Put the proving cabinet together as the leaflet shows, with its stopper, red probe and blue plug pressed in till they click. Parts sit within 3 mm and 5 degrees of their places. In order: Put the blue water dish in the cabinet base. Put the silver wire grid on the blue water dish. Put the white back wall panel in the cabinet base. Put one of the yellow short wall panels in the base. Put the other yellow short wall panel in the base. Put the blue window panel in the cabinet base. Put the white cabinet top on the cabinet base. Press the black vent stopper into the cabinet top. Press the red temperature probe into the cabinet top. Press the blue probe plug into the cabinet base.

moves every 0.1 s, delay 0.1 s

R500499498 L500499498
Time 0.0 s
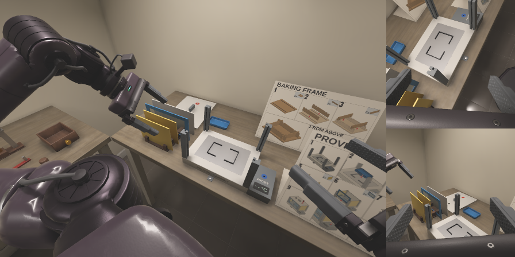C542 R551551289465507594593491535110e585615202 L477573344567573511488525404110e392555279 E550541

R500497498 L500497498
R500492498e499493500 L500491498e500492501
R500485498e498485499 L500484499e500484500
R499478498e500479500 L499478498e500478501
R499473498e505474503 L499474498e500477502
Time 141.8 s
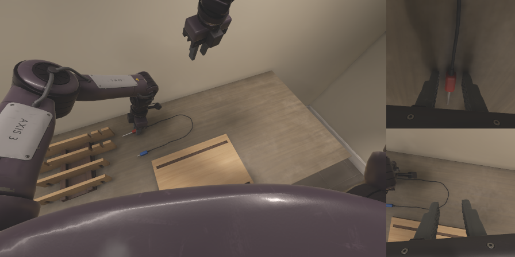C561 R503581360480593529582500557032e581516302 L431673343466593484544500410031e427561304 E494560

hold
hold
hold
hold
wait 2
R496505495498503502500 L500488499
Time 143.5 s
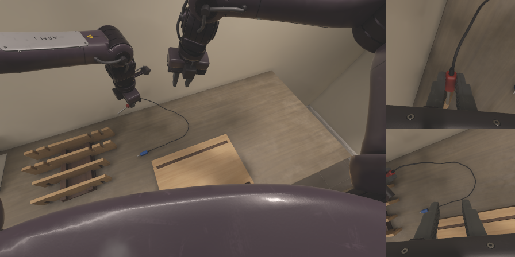C561 R488604348473595512596526510032e574532311 L435630357481596520563527427013e402533291 E494560

R484524484490515503500 L507453517515493492500
R483524484490515503500 L507453517515493491500e488487486
R483524485490515503500 L506455516514493492500e490488487
R484524484490515503500 L505464513511495493500e493493491
R484524484490515503500 L504476509508497495500
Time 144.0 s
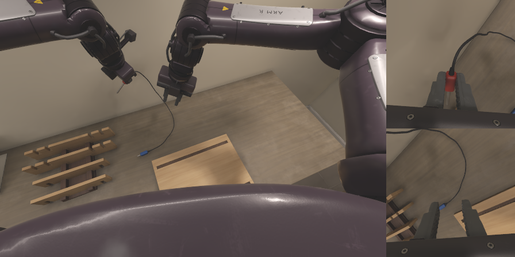C561 R478618340469595502592530476032e569543314 L438605367491590544576534445013e395527283 E494560

R484524485489515502500 L503487504
R484524485489515502500
R484524485489515502500 L502499499500500500500
R484523484489515501500e487519500
R484523484489515501500e486518500
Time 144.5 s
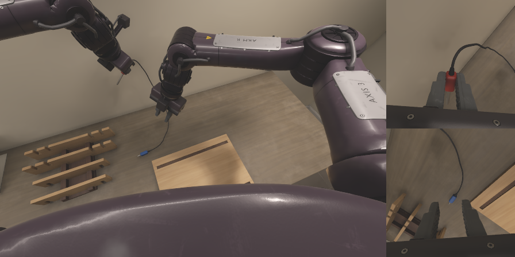C561 R468632332465593492579525445032e562555316 L439601369493588548578534448013e394527282 E494560

R484523484489515500500
R484523485489514500500
R484524484489514500500
R483527484488514500500
R482530484489514499500
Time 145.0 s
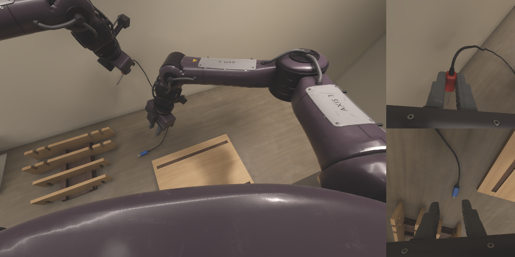C561 R457647323461590481558508419032e554567314 L439601369493588548578534448013e394527282 E494560

R482533485492511499500
R482534486495507500500 L501499498
R486528489
R491520492499501500500
R496510496
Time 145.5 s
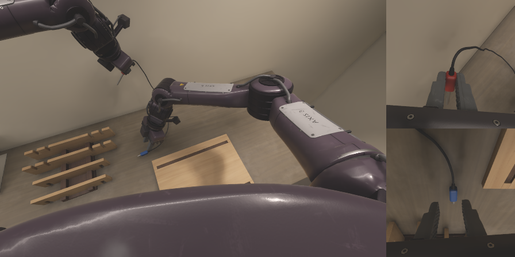C561 R449662318459588477549500413032e544578310 L439601369493588548578534448013e394527282 E494560

R500503498
hold
hold
hold
hold
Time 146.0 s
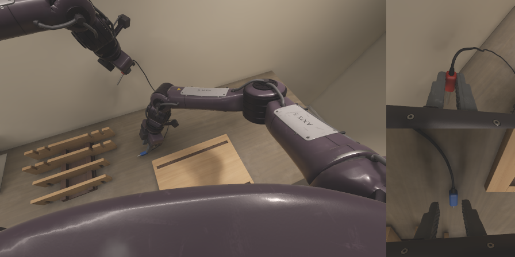C561 R448664317459588477548499412032e543578310 L439601369493588548578534448013e394527282 E494560

R497506494501502500500
R494512490501504501500 L501499499
R494515490500503501500
R494514494
R495512496
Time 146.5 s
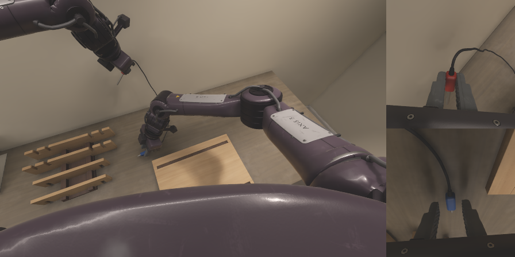C561 R445670314458588479545500411032e541582308 L439601369493588548578534448013e394527282 E494560

R497508497
R500504498
hold
hold
R501499499500501500468
hold
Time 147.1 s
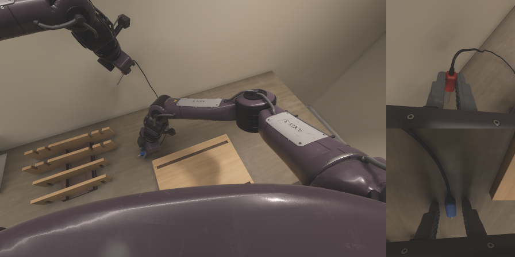C561 R444673314458588479545500411032e540584307 L439601369493588548578534448013e394527283 E494560

hold
hold
hold
hold
hold
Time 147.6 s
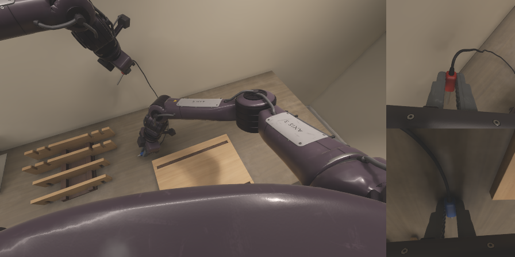C561 R444673314458588479544500410014e540584307 L439601369493588548578534448013e394527282 E494560

hold
R503487498 L506493499
R506474496 L512485500
R516464490e521483512 L518475500
R526460484e531483512 L523470500
R533461479500499500500e538487508 L525467501
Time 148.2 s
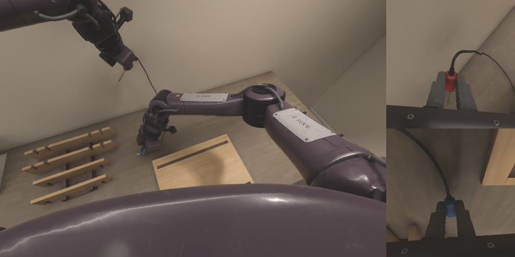C561 R448661311458588480544500410014e551578311 L445594369493588548578534448013e399522284 E494560

R537463477 L523469500e521481505
R537464477 L517476500e519479501
R536465476 L511484500e515483500
R536465476 L505492500e509491501
R534467478
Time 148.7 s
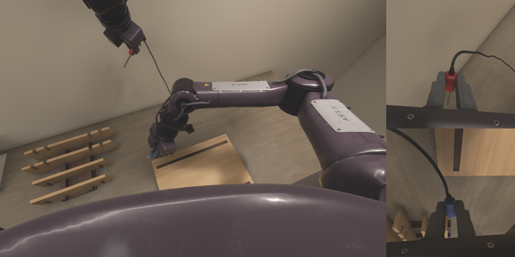C561 R467641299457588480544501410014e572571311 L453581370493588548578534448013e406513285 E494560

R527474482
R519482487
R510490493
L500499498
hold
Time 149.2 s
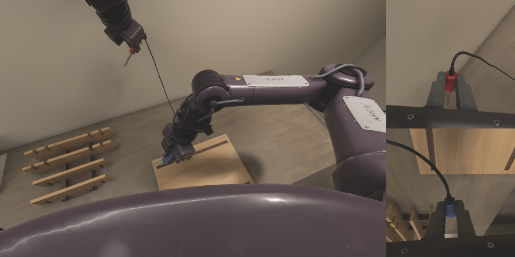C561 R478631292458588479545500411014e580568310 L453581370493588548578534448013e406513285 E494560

hold
hold
hold
hold
hold
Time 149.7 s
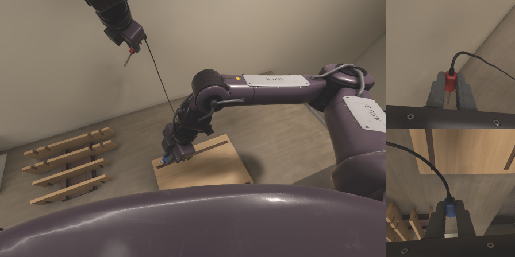C561 R478631292458588479545500411014e580568310 L453581370493588548578534448013e406513285 E494560

hold
hold
hold
B499501500
B498504502
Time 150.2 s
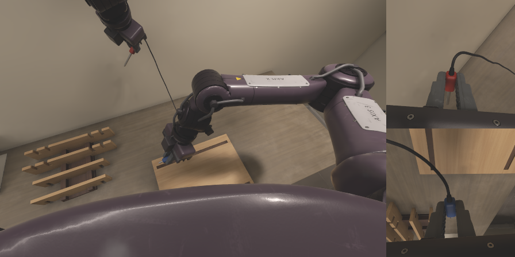C561 R478631292458588479545500411014e580568310 L453581370493588548578534448013e406513284 E494560

B495509503
B492514505
B490518507
B487522509
B485527510
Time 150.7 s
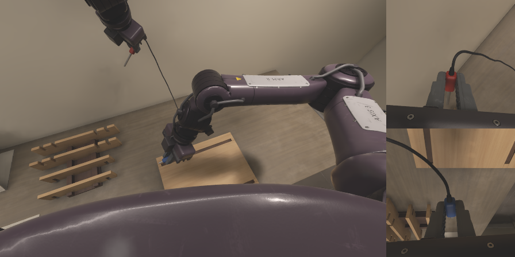C561 R477631292458588479545500411014e579568309 L453581370493588548578534448013e405513284 E494560

B483531511
B480534513
B478538515
B476542516
B474545517
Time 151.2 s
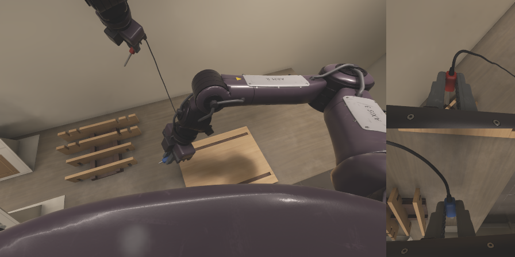C561 R477631292458588479545500411014e576568308 L453581370493588548578534448013e403513282 E494560

B472548519
L499499498 B470551520
B469553520
B467556521
B466558522
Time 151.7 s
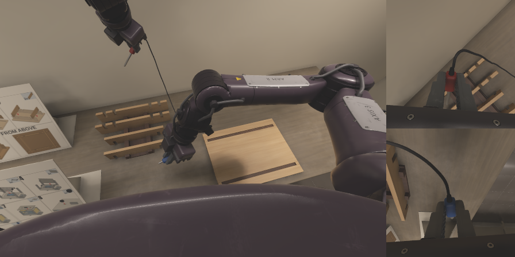C561 R477631292458588479545500411014e580568309 L453581370493588548578534448013e406513284 E494560

B465559523
B465560523
B464562524
B463563524
B462564524
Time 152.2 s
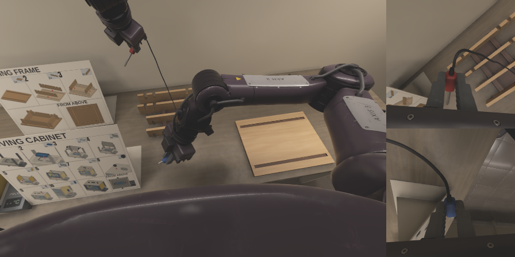C561 R477631292458588479545500411014e576568308 L453581370493588548578534448013e402513281 E494560

B462564524
B462564525
B463563525
B464562524
B464561523
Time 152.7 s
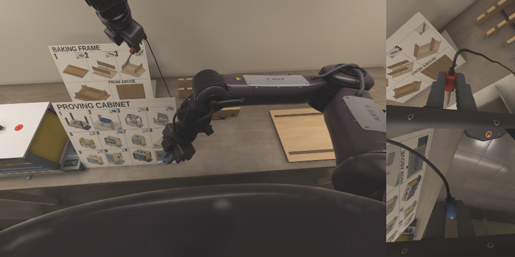C561 R478631292458588479545500411014e576568308 L453581370493588548578534448013e403513282 E494560

B465560523
B466559523
B467557522
B468555521
B469552520
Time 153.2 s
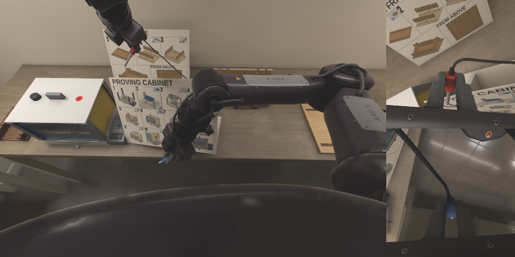C561 R478631292458588479545500411014e580568310 L453581370493588548578534448013e406513285 E494560

B471549519
B473546518
B475544517
B477540516
B480537514
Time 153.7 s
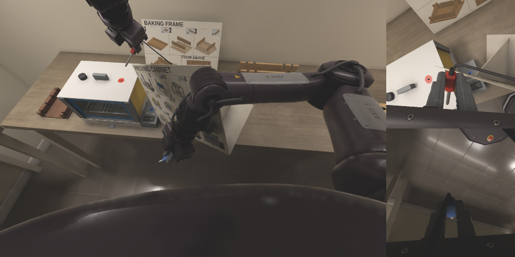C561 R477631293458589479545500411014e579568311 L453581371493587548578534448013e406513286 E494560

B482532512
B484528510
R505498496 B486524509
B488520507
B491515506
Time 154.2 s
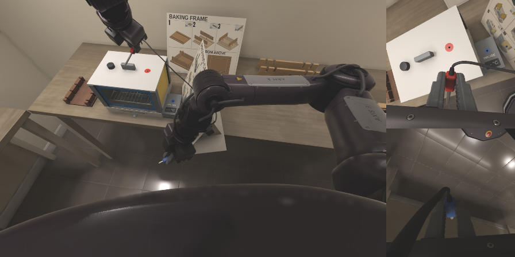C561 R478631292458588479545500410014e580568310 L454581370493587548578534448013e406513284 E494560

B494511504
B496507502
hold
hold
hold
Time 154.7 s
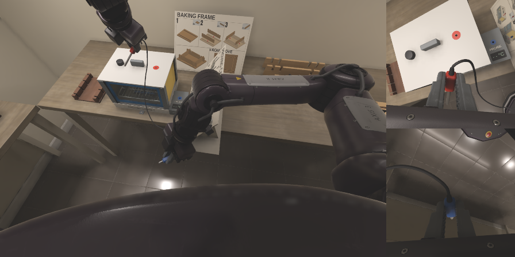C561 R478631292458588479545500411014e581568310 L454581370493588548578534448013e407513285 E494560

hold
hold
hold
hold
hold
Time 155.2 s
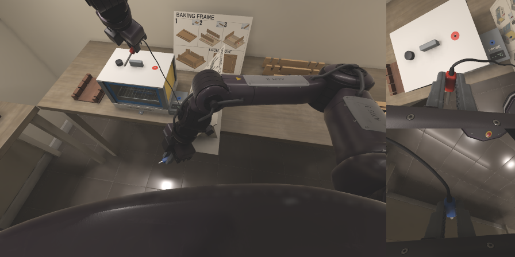C561 R478631292458588479545500411014e580568310 L453581370493588548578534448013e406513285 E494560

hold
hold
hold
hold
hold
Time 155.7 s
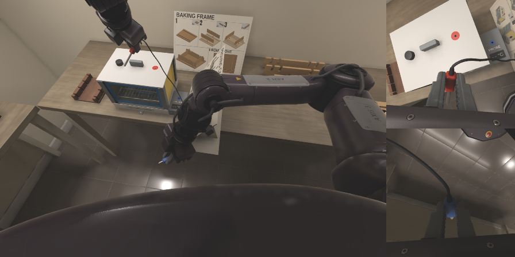C561 R478631292458588479545500411014e580568310 L453581370493588548578534448013e406513285 E494560

hold
hold
hold
hold
hold
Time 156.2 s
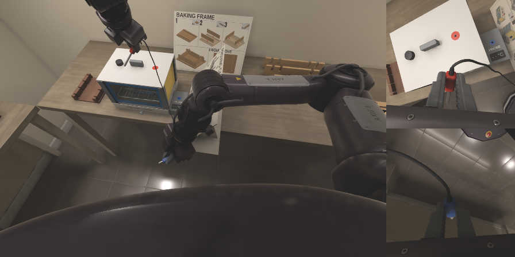C561 R478631292458588479545500411014e580568310 L453581370493588548578534448013e406513285 E494560

L501502503503499498500
L502505508506497496500
L502509513509496493500
L502512517512495491500
L502512519514494490500
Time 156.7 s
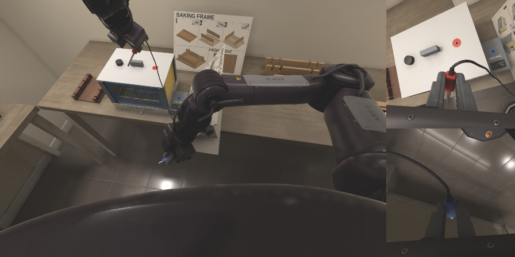C561 R478631292458588479545500411014e580568310 L454584375497583556583533456013e402518285 E494560

L503512519514494490500
L503512518513495489500
L503512518513496488500
L503512518513496488500
L503512518513496489500
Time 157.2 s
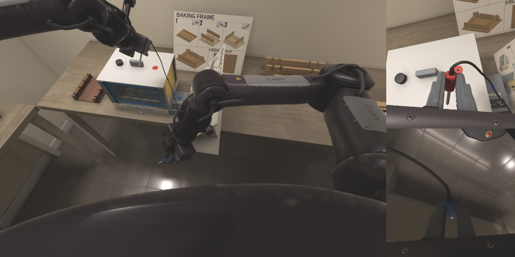C561 R478631292458588479545500411014e580568310 L456592387507564576594522473013e396529285 E494560

L503511519513496488500
L503511519513497488500
L503511518512497488500
L502510516511498488500e502517506
L502508512509499491500e503515506
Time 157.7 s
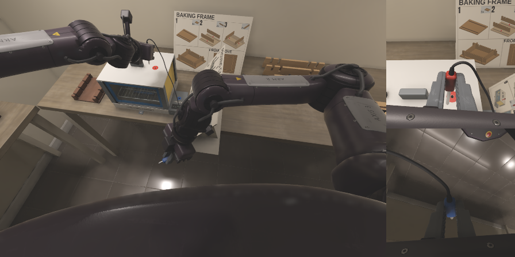C561 R478631292458588479545500411014e580568310 L457598397513546588598506482013e394539287 E494560

L502504507507499494500e503512505
L502501503
hold
hold
hold
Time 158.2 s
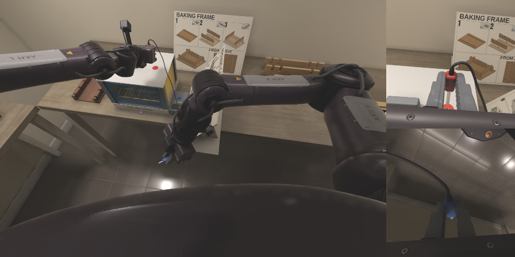C561 R478631292458588479545500411014e580568310 L457600400515538591599500484013e394542287 E494560

L501507499
L502515500
L502517500
L502513500501500499500
L501509499
